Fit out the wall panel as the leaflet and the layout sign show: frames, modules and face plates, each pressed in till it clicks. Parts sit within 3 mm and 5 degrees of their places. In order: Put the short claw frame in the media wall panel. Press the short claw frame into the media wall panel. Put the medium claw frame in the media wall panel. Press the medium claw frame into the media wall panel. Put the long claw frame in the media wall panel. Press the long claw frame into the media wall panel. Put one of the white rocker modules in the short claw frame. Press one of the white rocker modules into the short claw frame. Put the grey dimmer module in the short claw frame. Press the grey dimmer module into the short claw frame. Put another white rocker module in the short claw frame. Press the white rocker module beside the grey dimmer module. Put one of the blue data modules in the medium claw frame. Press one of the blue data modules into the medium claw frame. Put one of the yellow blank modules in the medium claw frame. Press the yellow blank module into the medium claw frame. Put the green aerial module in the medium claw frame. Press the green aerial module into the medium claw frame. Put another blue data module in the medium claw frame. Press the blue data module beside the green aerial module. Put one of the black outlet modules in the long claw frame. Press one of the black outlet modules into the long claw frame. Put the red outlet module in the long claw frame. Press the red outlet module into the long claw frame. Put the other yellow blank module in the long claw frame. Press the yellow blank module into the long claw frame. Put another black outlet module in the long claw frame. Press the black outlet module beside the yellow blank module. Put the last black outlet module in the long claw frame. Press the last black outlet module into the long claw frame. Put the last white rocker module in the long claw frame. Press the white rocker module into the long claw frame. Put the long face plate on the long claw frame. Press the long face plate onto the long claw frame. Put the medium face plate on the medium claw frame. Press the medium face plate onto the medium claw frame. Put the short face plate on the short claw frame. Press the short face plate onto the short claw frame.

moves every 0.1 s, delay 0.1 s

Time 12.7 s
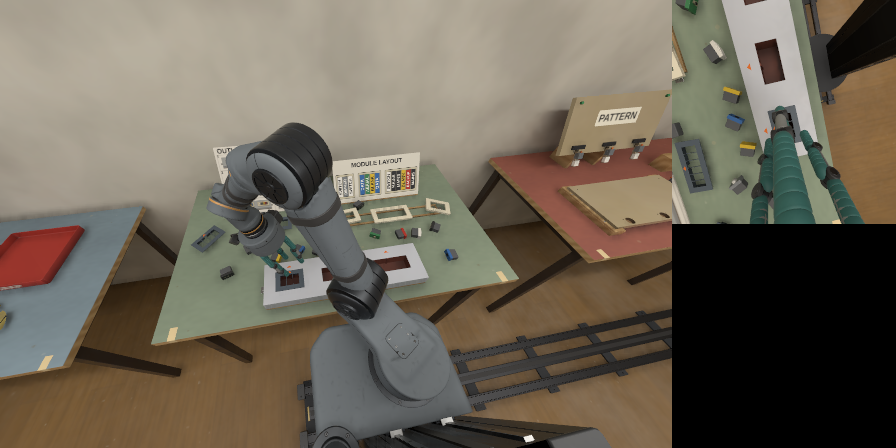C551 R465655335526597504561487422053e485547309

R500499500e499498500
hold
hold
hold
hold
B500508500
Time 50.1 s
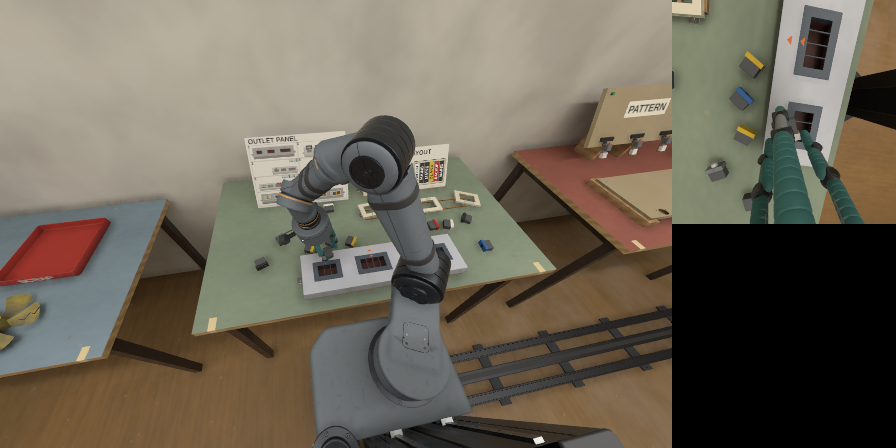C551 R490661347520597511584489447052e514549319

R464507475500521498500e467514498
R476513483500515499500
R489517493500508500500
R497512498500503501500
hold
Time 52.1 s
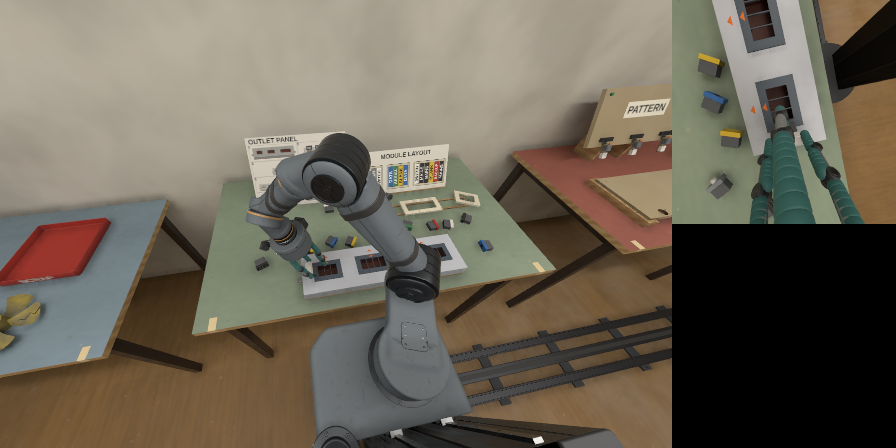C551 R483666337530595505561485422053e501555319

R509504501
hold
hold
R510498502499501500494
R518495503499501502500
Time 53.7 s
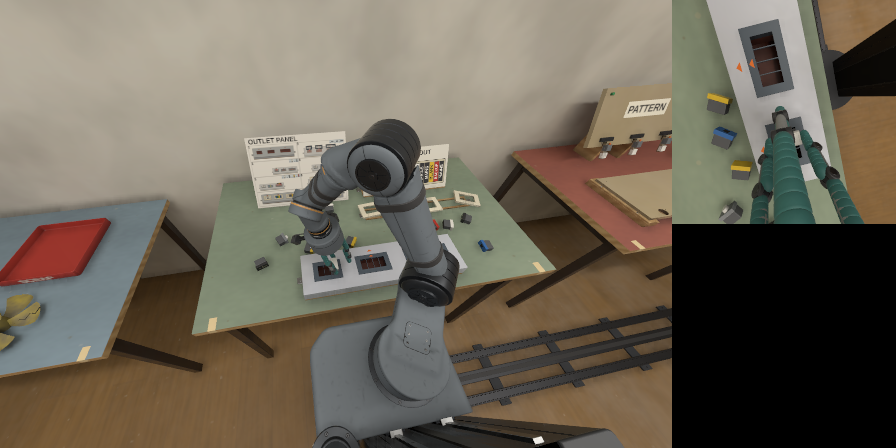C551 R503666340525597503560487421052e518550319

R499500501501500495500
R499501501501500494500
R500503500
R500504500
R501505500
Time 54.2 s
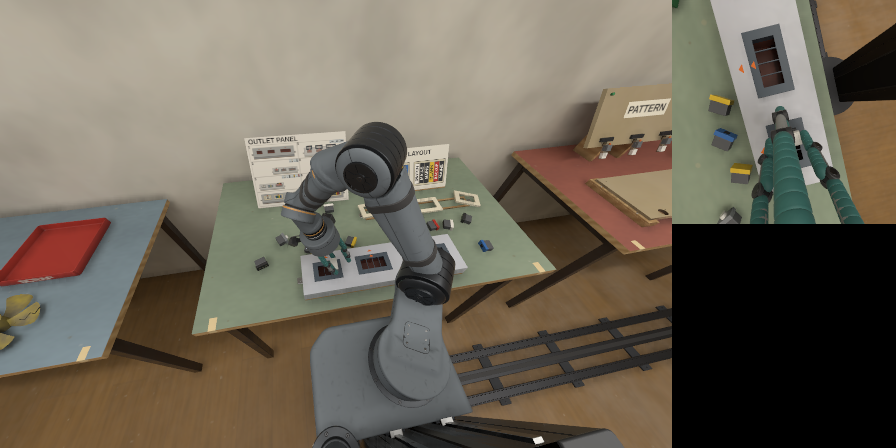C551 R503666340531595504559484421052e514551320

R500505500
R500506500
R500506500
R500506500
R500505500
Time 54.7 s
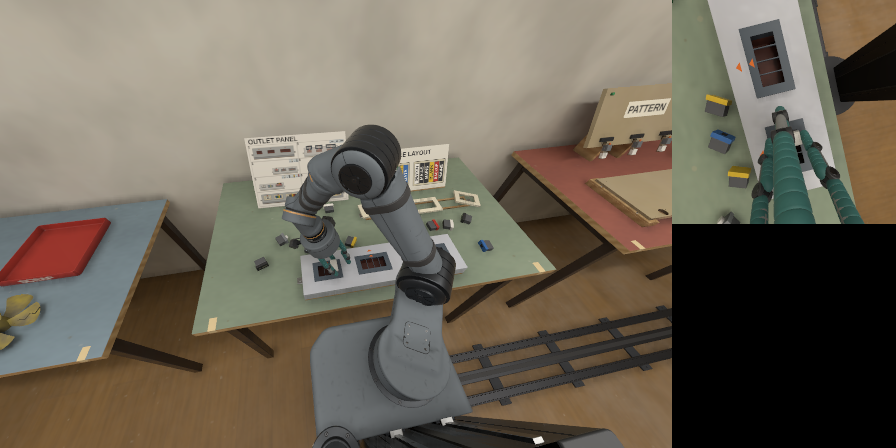C551 R503669340531595504559484421052e512553321

R500503500
hold
hold
R501500500500500500510
R501500500500500500508
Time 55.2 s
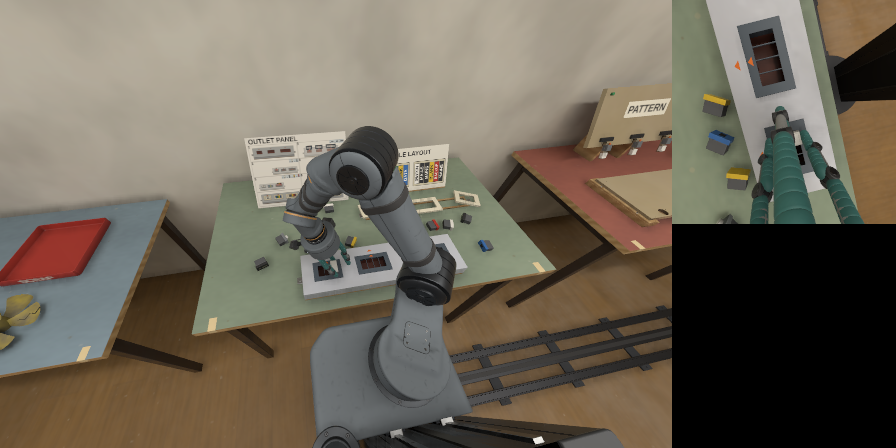C551 R503671341531595504559484421052e511553321

hold
hold
R499500500
R497495500501499498500
R496490499501499497500
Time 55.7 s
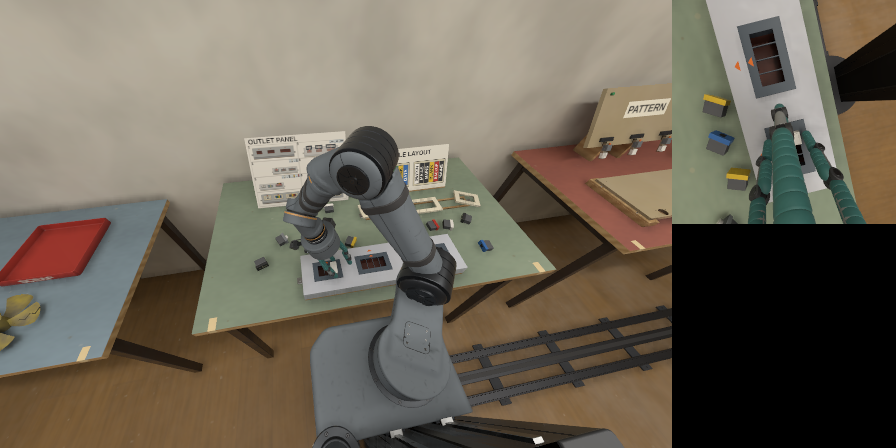C551 R503670340531595504559484421060e511553321

R497492499
R499497500
hold
R500500501500500500466
hold
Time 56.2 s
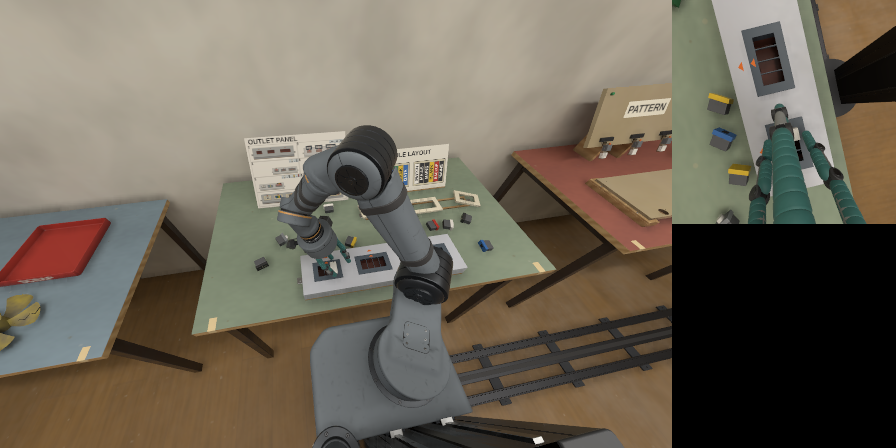C551 R502668340533594505560483422060e511553320

hold
hold
hold
hold
hold
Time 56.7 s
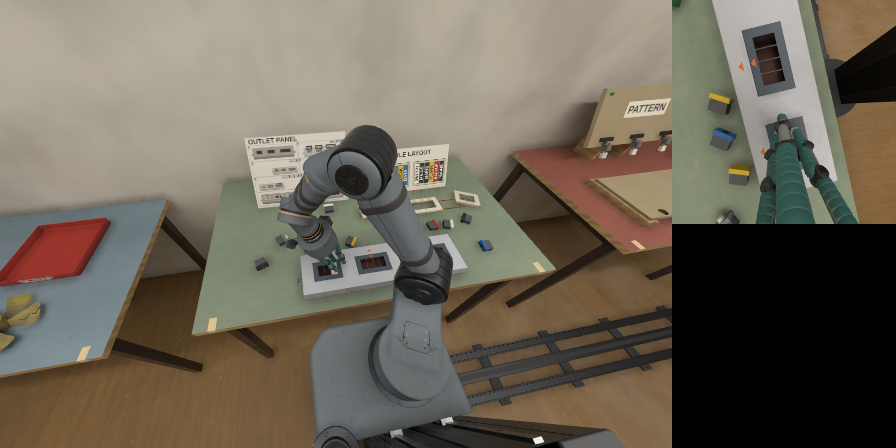C551 R502668340533594505560483422026e511553320

hold
hold
R500504500
R501509500
R501512500
R502512500
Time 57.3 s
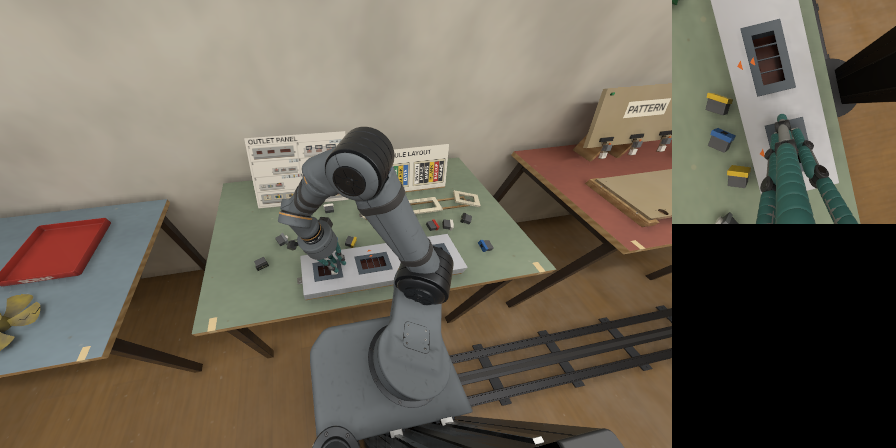C551 R502670341533594505560483422026e510553321

R502512500
hold
hold
R502499500
R499486503500498498500
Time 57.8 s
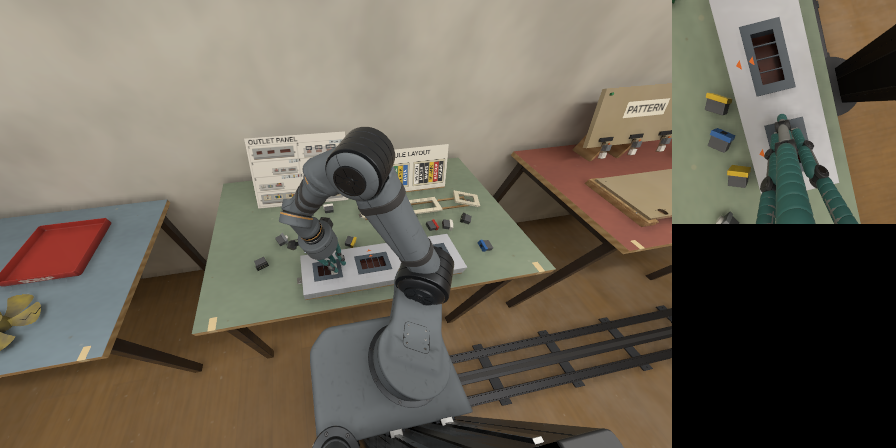C551 R502670341532595505560484421026e510554321

R483479513500496499500
R464482524500493501540
R452491533500490502540
R447498537499488502540
R446500537499487502537
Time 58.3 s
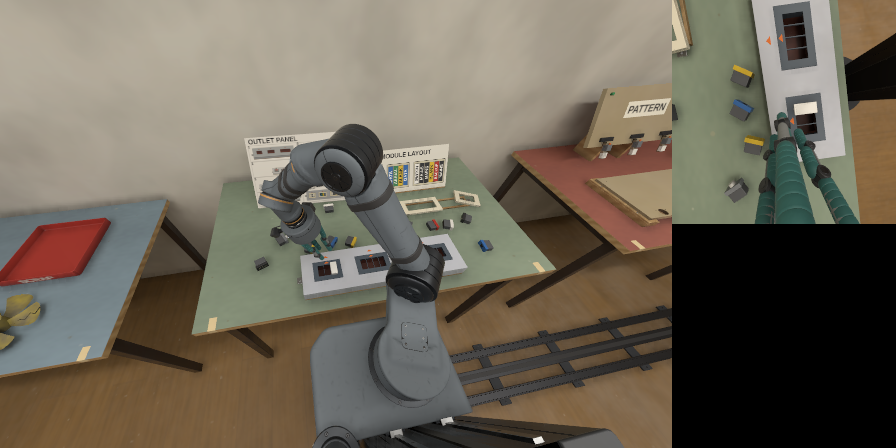C551 R487662352531595508569484429035e506554323

R446500537500486502500
R446500537500486503500
R447502536500486503500
R451507535500488503500
R457513533500490502500
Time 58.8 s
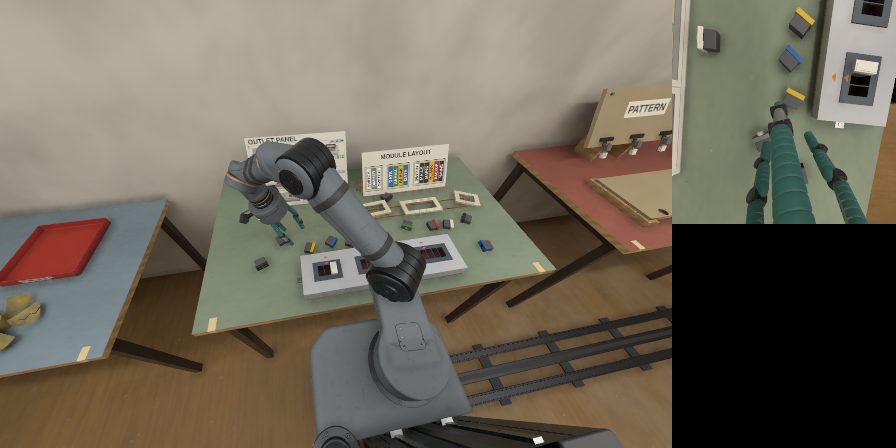C551 R458663372525596512585485449068e486565333

R474519524501493502500
R490522514501495502500
R500514506
hold
R499500500
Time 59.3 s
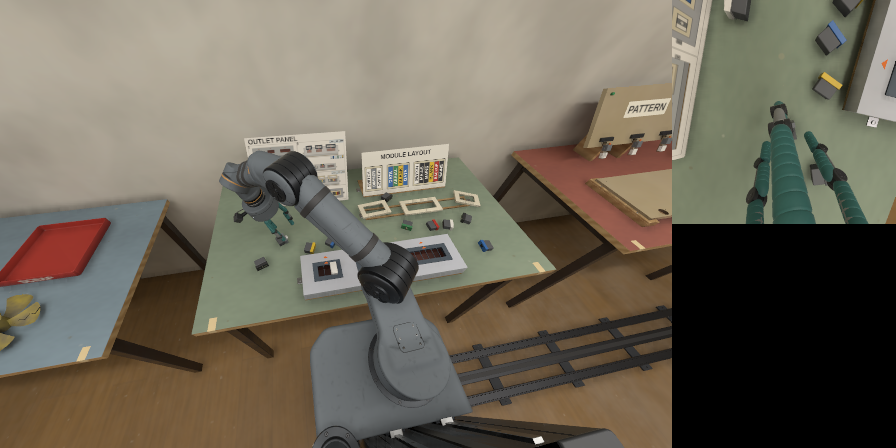C551 R450672381522597514589486457068e477576339

hold
hold
hold
R503512502
R505523504
R505526504
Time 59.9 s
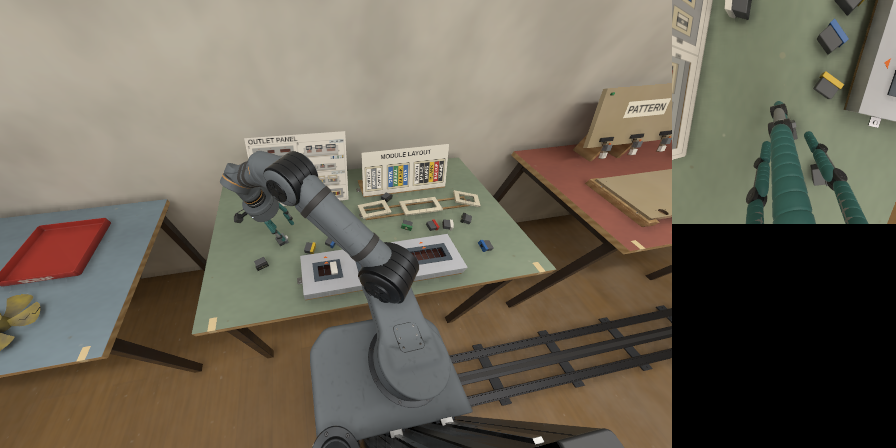C551 R450673381521597515589487457068e477576340

R504522504
R503513502
hold
R500500500
R500500500500500500483
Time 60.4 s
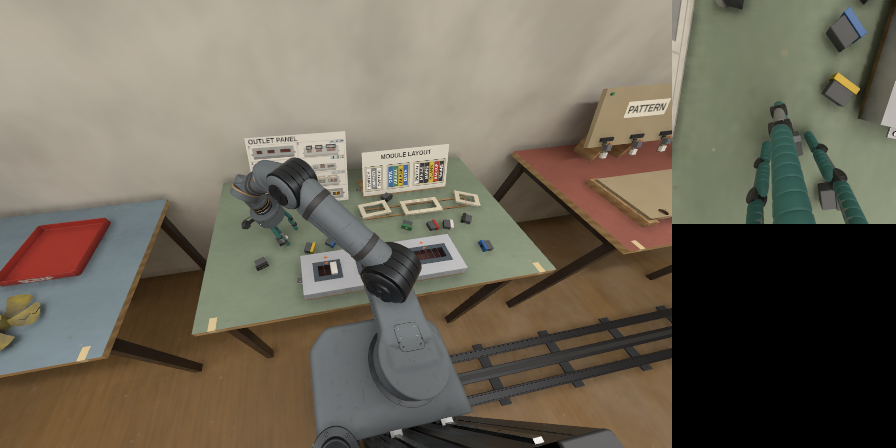C551 R452683383521597515589487457068e477581342

hold
hold
hold
hold
hold
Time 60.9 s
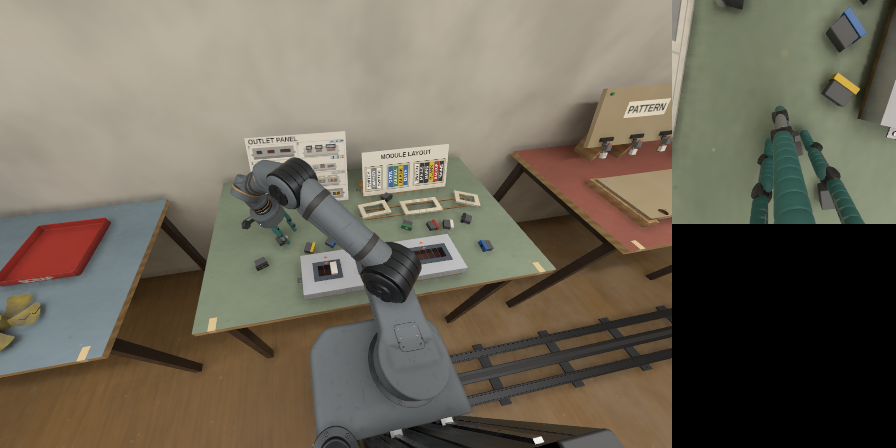C551 R452683383521597515589487457053e477581342

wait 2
R500489500500497500500
R500478500500492501500
R500471498499482501500e518480491
R502471495498473501500e522476489
R504473490497467501500
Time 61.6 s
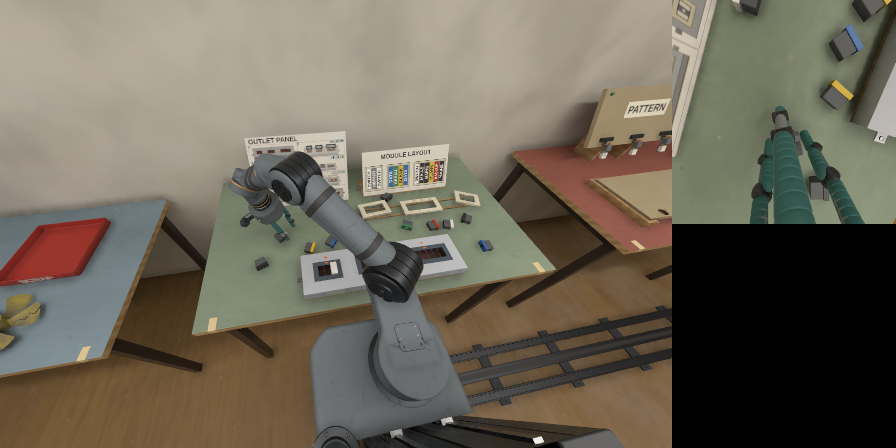C551 R452675382518597517595488470053e481575339

R505477486497463501500
R506483481497462501500
R507488479496462501500
R507492478496461500500
R507494477497461499500
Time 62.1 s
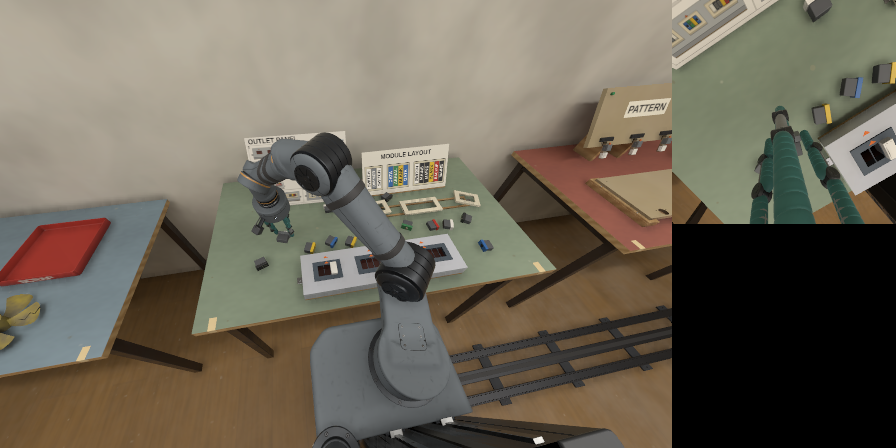C551 R454663374502598520592490538053e495561332

R507497475498461499500
R508498474499460499500
R508499474500460500500
R509500473500461501500
R510500471501461502500
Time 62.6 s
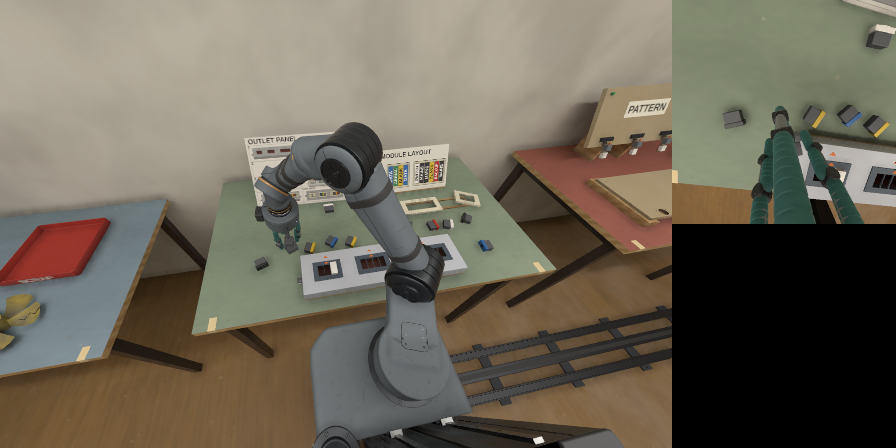C551 R458661360489598515541490591053e507553325

R511499470502461503500
R512499469501462505500
R513500469500463506500
R513502470500465506500
R513506472500469506500
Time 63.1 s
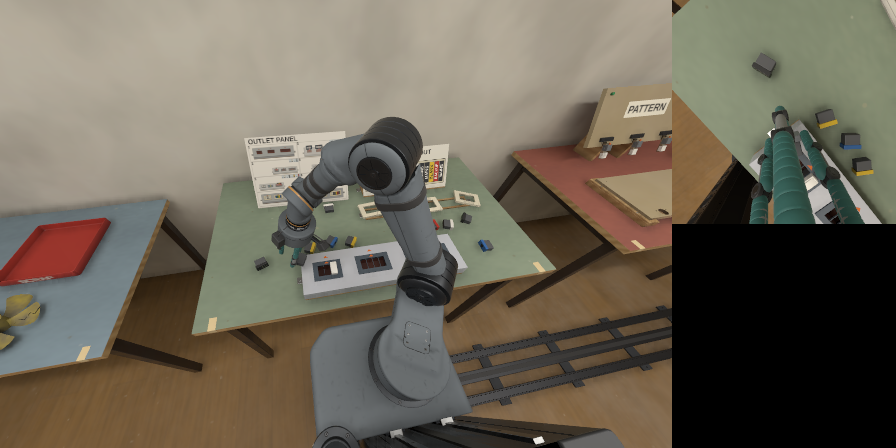C551 R464661344474596506471486595053e520549319

R509511480499478505500
R504514490499486503500
R500510497499493501500
hold
R500500500
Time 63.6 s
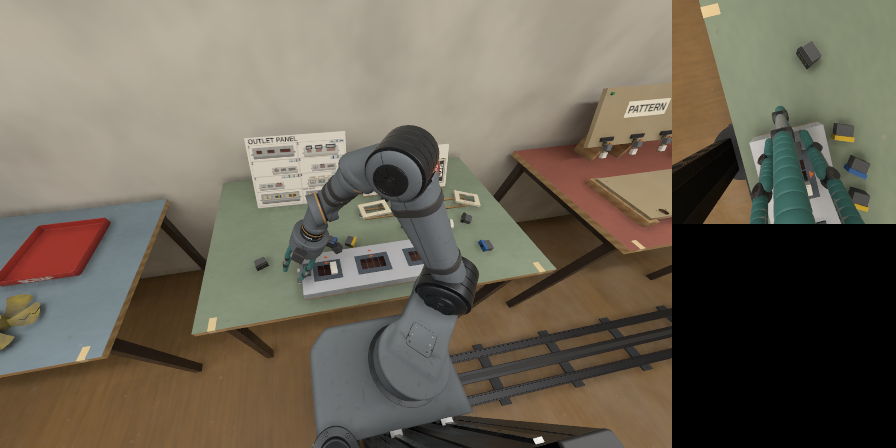C551 R468666335466594496440482578053e525552318

hold
R501501501
R503507501499500500500
R505511501
R507509501
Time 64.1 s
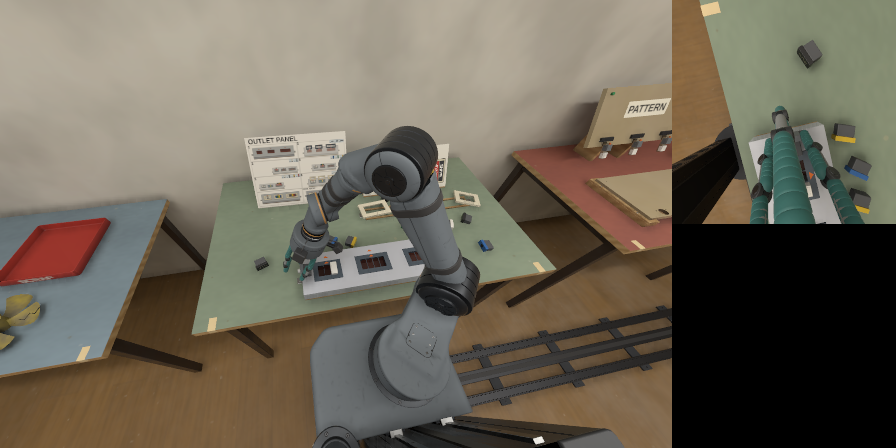C551 R469667335466594495440483579053e525552319

R509502501
R511496501
R515493501
R519493502
R521496502
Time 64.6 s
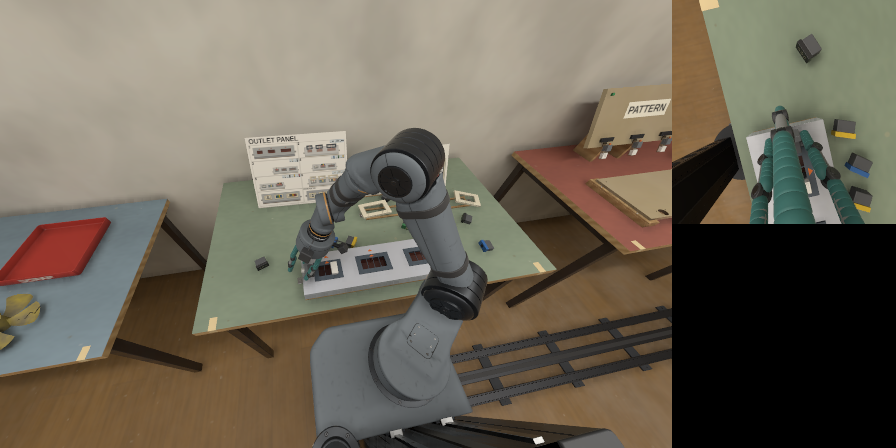C551 R473667336465594495440482578053e529552318

R521502502
R519506502
R512507500
R504505499500500499497
hold
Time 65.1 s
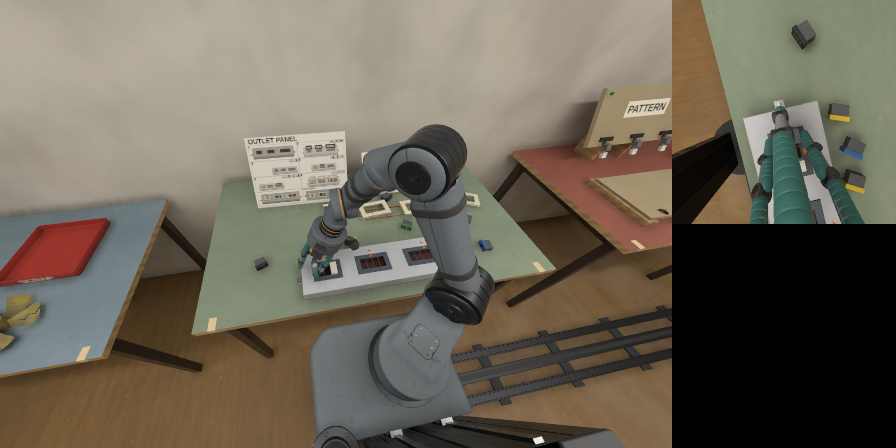C551 R480665338465594495441482578053e534551317

hold
hold
hold
R509496500499500499494
R518488502
R522489504500500500500
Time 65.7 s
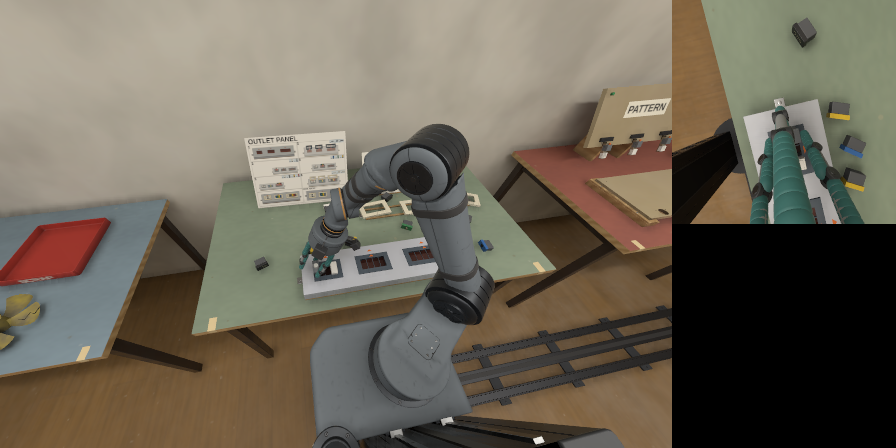C551 R482665337466594495440483578052e536550317

R524495504
R515499502
R505500501500500500500
hold
hold
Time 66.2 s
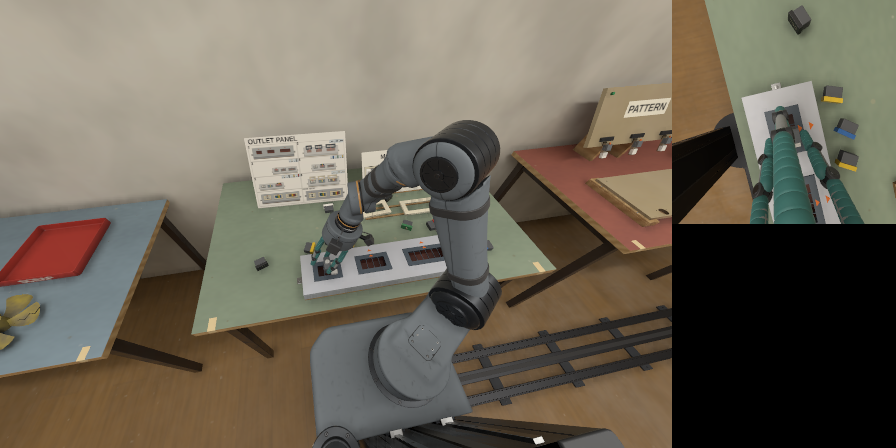C551 R491662339466594495440482578052e542548315

hold
hold
R500502500500500499500
R500504500501500498500
R499505501501500497500
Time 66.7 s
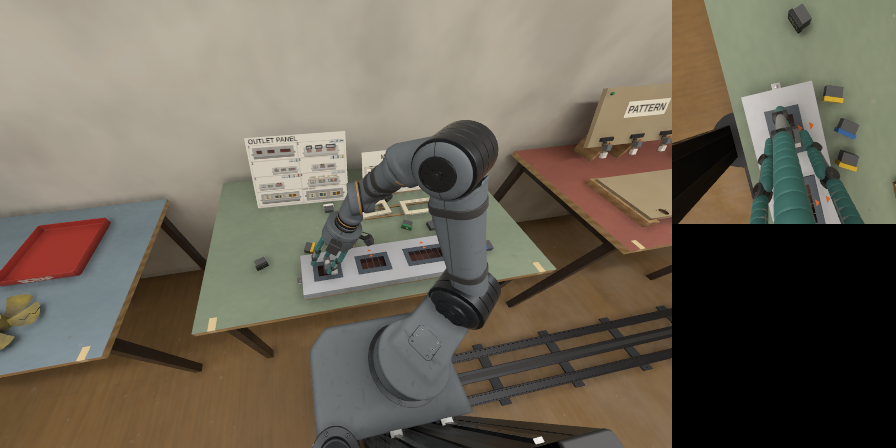C551 R491662339467594495440483578052e542548315

R499506501501500496500
R499506501
R500506500500500498500
R500505499
R500505500
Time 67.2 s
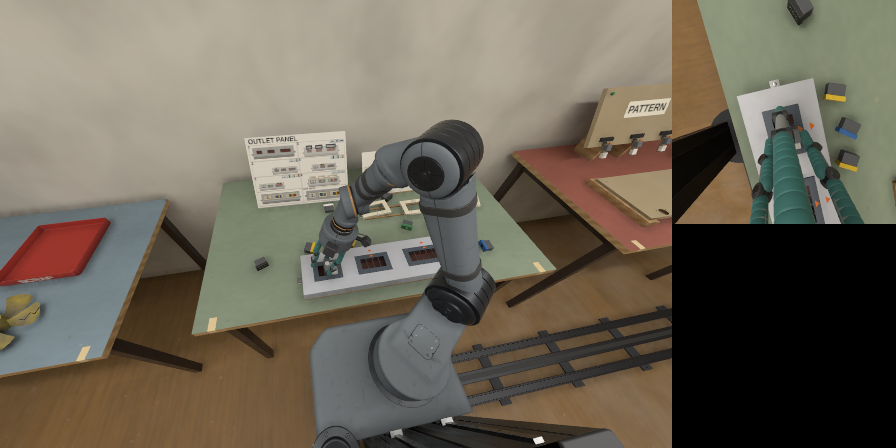C551 R490666339471596496439485578052e538549317

R500506500
R500506500
R500506500
R500505500
R499505500
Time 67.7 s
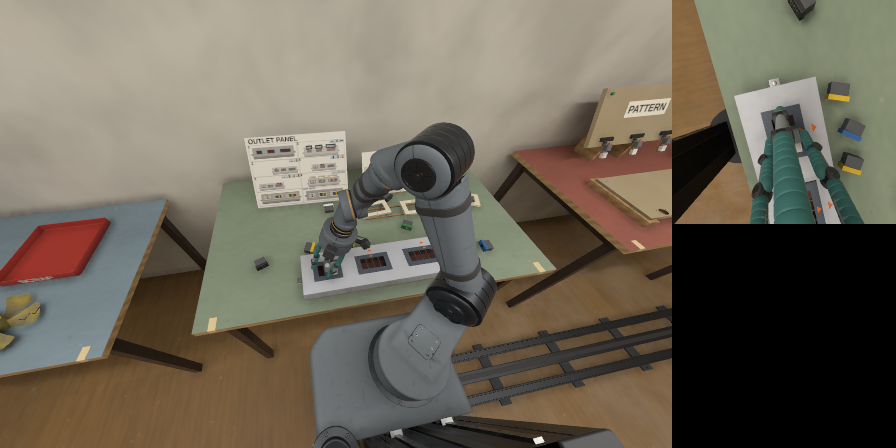C551 R490669339472596496439486578052e537550318

R500505500
R500504500
hold
hold
R500500500500500500510
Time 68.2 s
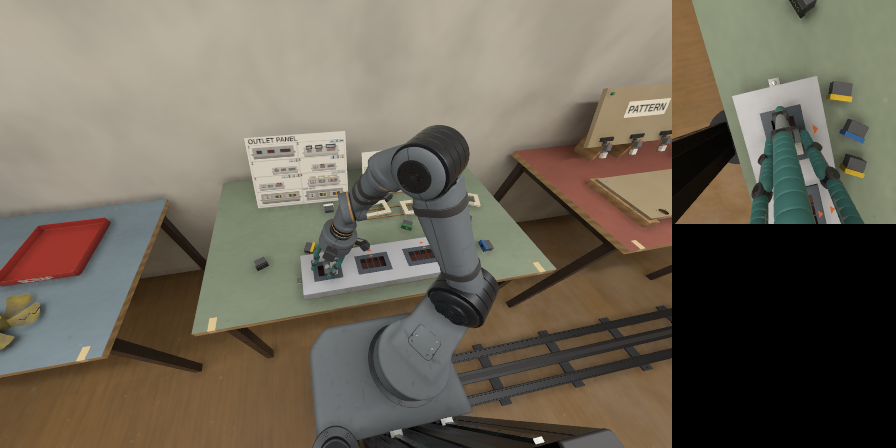C551 R490671339472596496439485578052e536552319

R500500500500500500508
hold
hold
hold
R500495500500500503500
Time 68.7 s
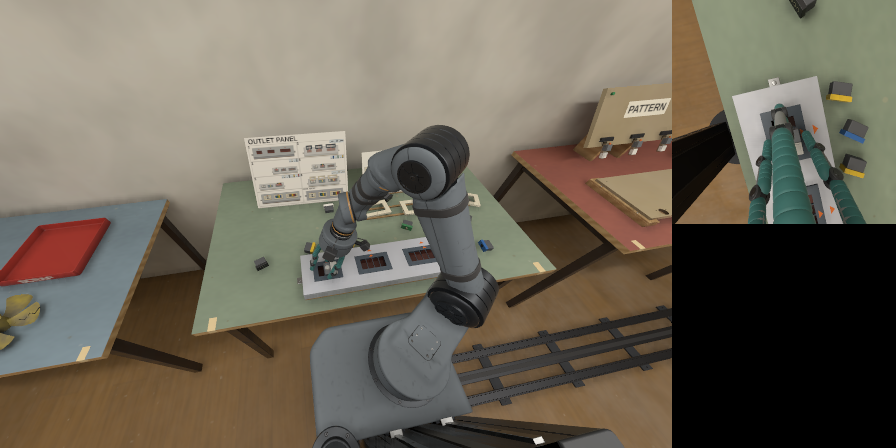C551 R490671339472596496439485578060e536552319

R501489500499500505466
R501490500499500505500
hold
hold
hold
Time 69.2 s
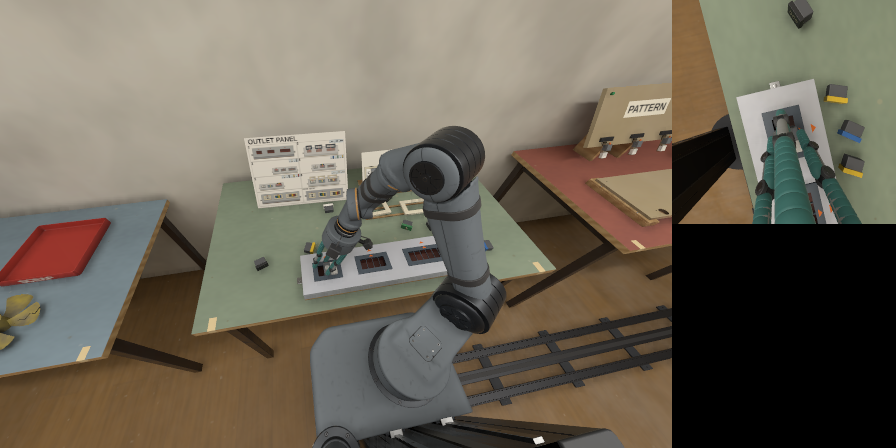C551 R490667339466594495440482578037e540551317

hold
hold
R500503500
R500508500
R500511500
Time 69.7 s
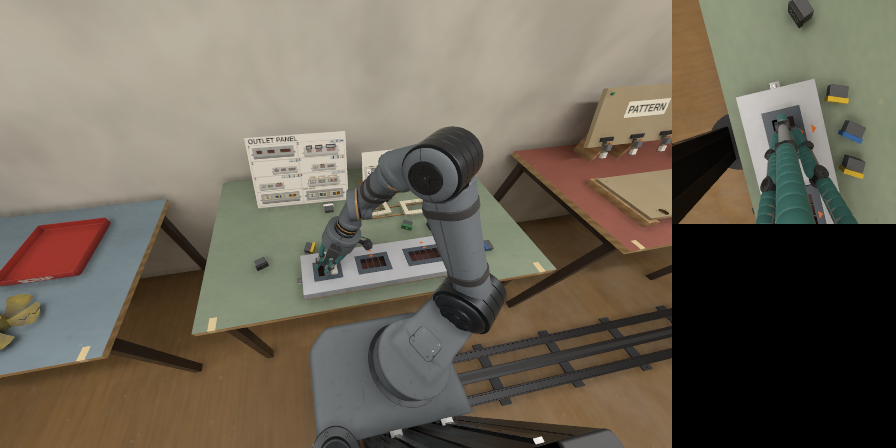C551 R490669339466594495440483578026e540551317

R499512500
R499513500
R499512500499500499500
hold
hold
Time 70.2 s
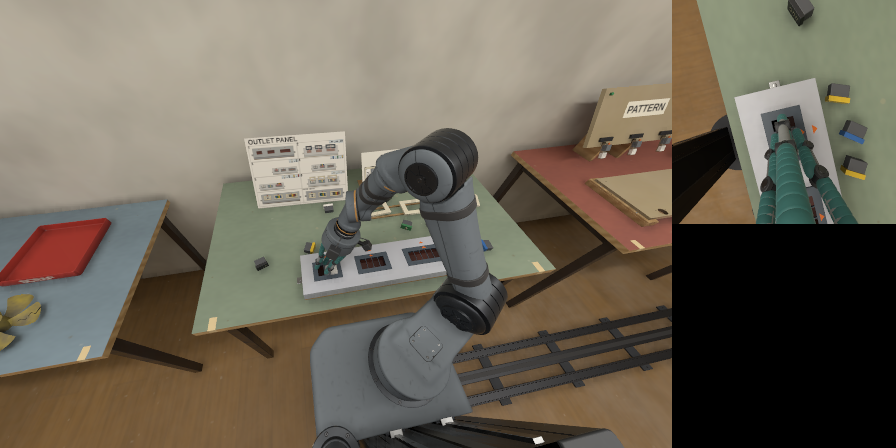C550 R490670340466594495441483579026e538553319

R499499500
R501488501499501500500
R513480508500510499500
R528481514501518497500
R537489520500524496500
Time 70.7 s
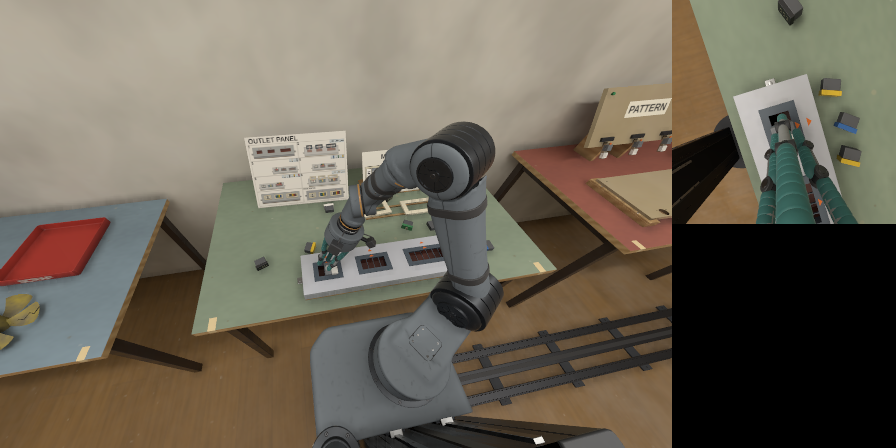C551 R494664341468595498448484584026e542549316

R541498524499527496500
R543501525499529495500
R542501523499530495540
R541501522499531495540
R541502522498531496540
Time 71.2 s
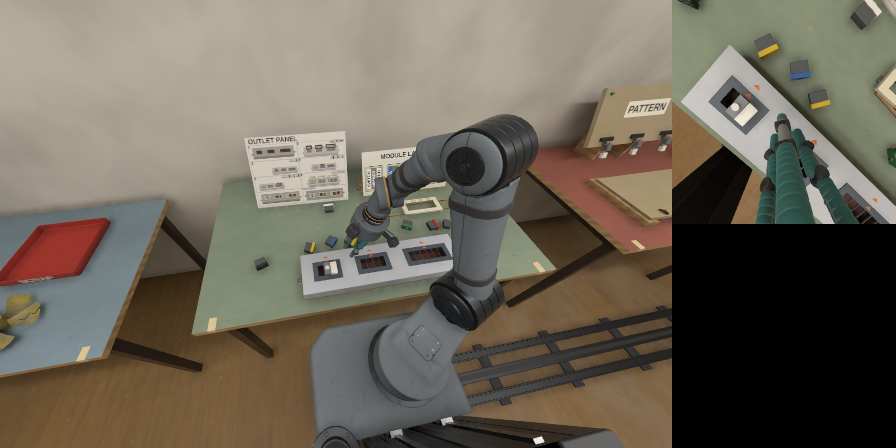C551 R517662353477597511496488599031e552545313

R542502522498532496534
R542501522498533497500
R541500521499533497500
R541501520499533497500
R541501520499534498500
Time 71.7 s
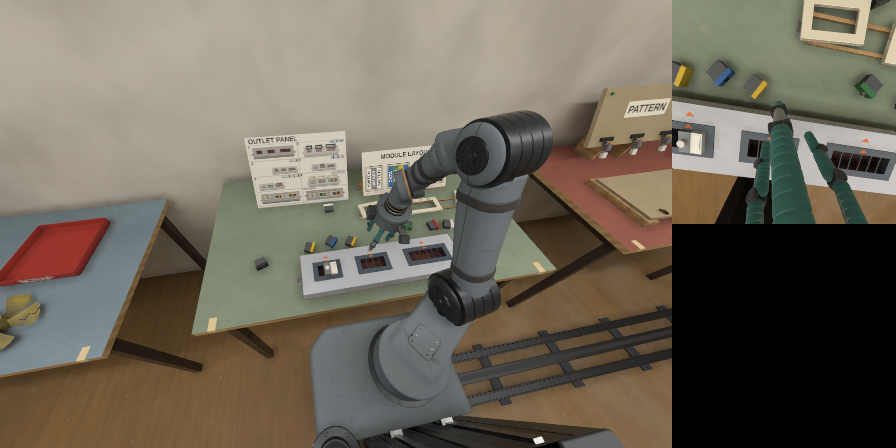C551 R539663364490598516553491584068e557544316

R541500519499534499500e511504509
R541500518500534499500e511504509
R542500517500534499500e510504510
R541500518500534499500
R540500517501533498500
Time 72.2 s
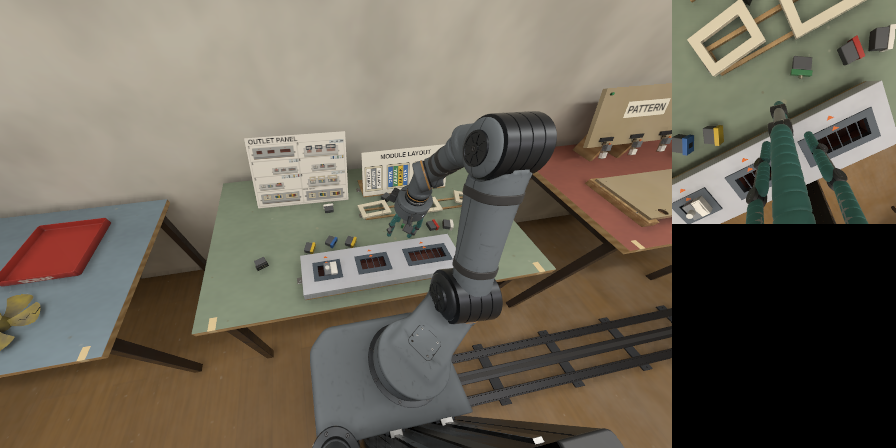C551 R562663373501599517593493535068e563546321

R541500516501534498500
R541500515502533498500
R540500515502532498500
R540499515502533498500
R541499515501532497500
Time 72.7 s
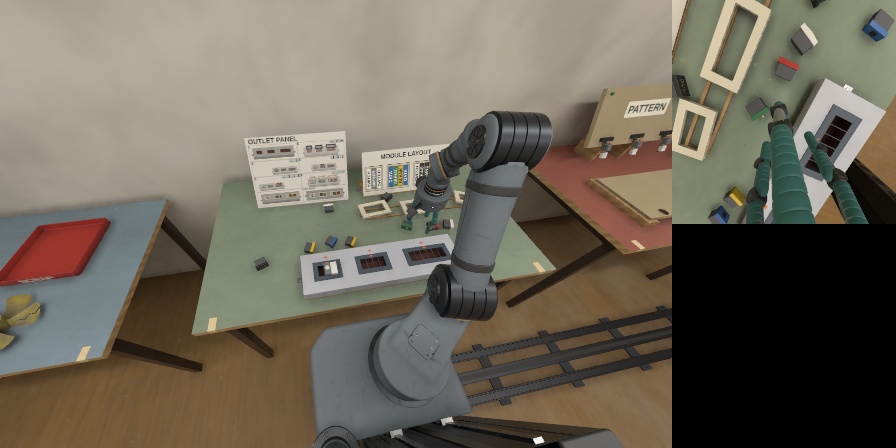C551 R584663381513598514596491473068e568549328

R541500515501532497500
R541500516501531497500
R541500516501530497500
R542500516501529497500
R542502516501528497500
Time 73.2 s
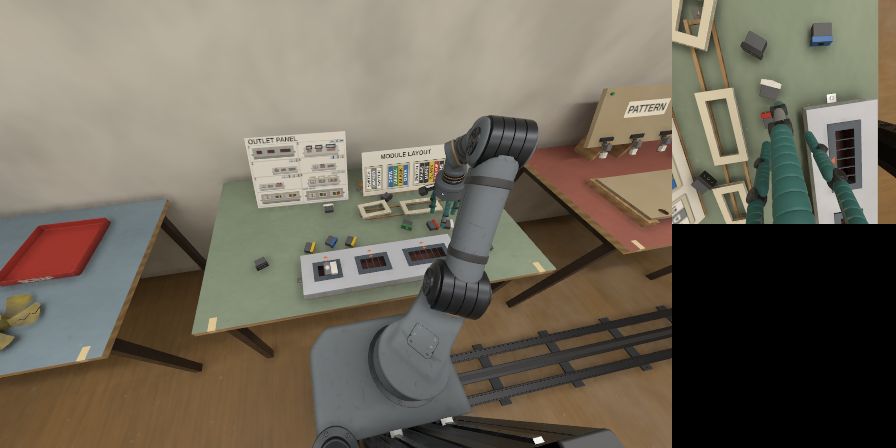C551 R607663389522598503564488424068e575557339

R539509514501526497500
R535515511500522497500
R524519506500515498500
R513519502501509498500
R504511501501504498500
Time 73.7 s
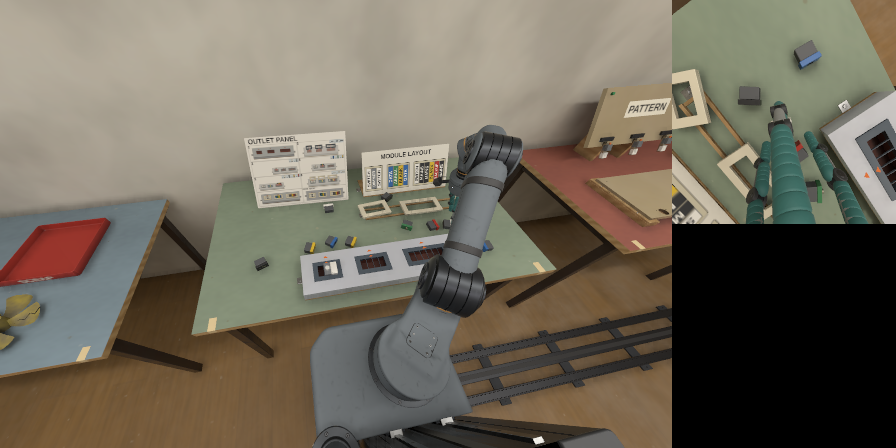C551 R625670394524597493528487405068e584571350

hold
R500500501
hold
R501502500
R503511500
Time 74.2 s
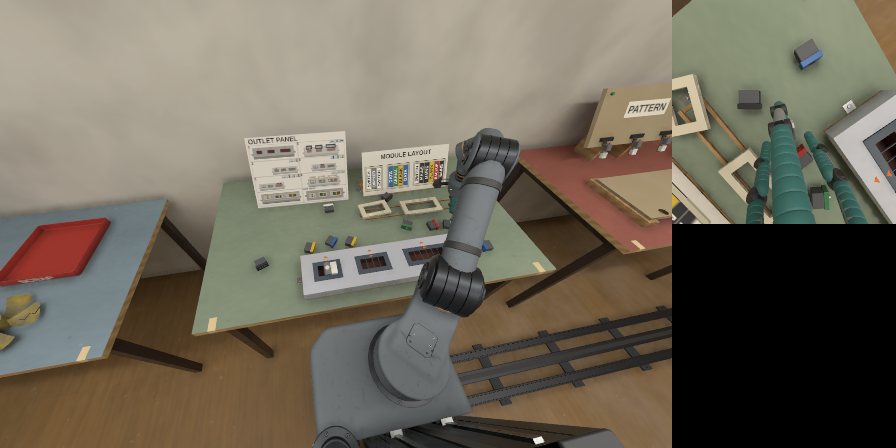C551 R626672394525597493526487404068e585573352

R506521501
R507525501
R506522501
R503513500
R501504500
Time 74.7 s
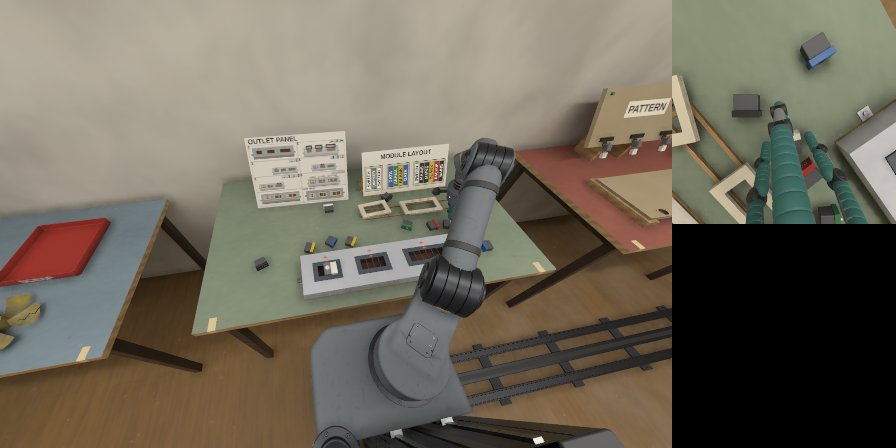C551 R628682394525597493526486404068e587579354

hold
R500500500500500500483
hold
hold
hold
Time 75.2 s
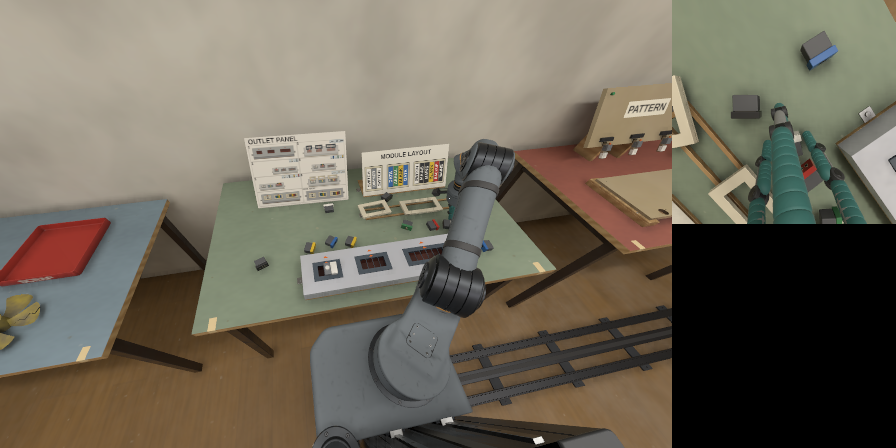C551 R629683394525597493526487404058e588580354

hold
hold
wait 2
R500487500500498500500
R498474500500495501500
R490464497500489501500
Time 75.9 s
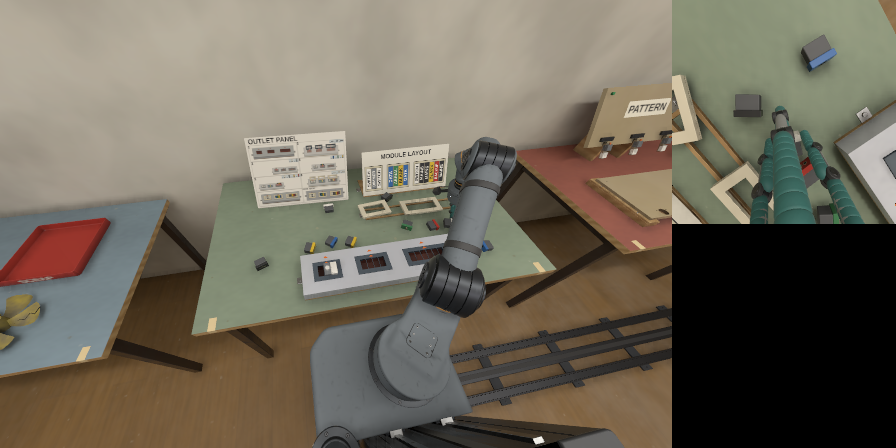C551 R629679394525597494528487405053e587578354

R480461493500483501500
R468467490500478502500e484463472
R459477486500476502500e483467471
R456487484499474502500
R453493484498472502500
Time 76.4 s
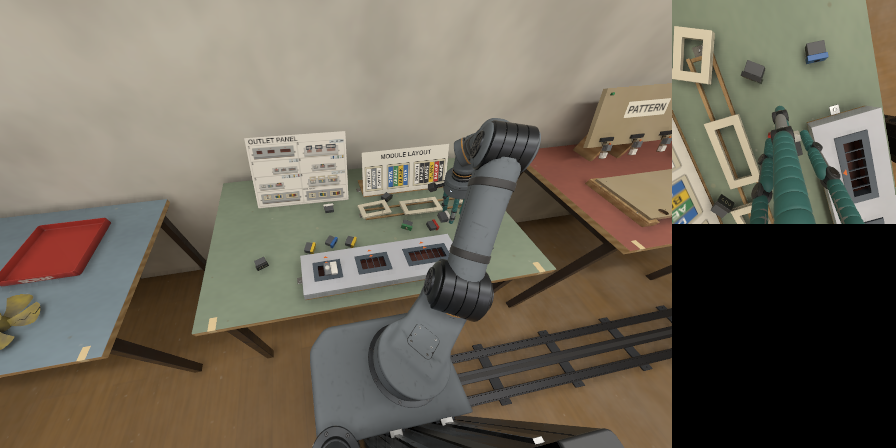C551 R613662390524597504561489422053e580560341

R452498485498472503500
R453500485498472503500
R453501485498470503500
R453501485498470502500
R453501485498470502500
